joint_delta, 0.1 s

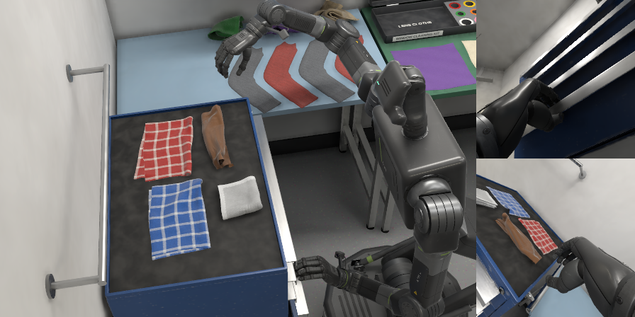R joints 109 85 -64 99 105 -67 -7, 495 -411 1082, 31 15 -94, 85 40 35, 36, tips 15 21 124, 21 72 125, 4 72 125, -12 73 122, -27 75 109. L joints 12 14 -67 70 -125 -90 132, 392 56 641, 100 0 -2, -2 0 -100, 13, tips 15 -30 124, 23 -58 126, 4 -59 125, -12 -58 122, -27 -58 109. Torso joints 173. Base. Camera 624 1131 2286, -6 -70 -72, -99 14 -6

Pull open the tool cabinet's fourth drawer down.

Rt500500500i500500500m500500500r500500500l500500500 L495503499511504505497487t503466486i497518492m500507497r501505498l500503499
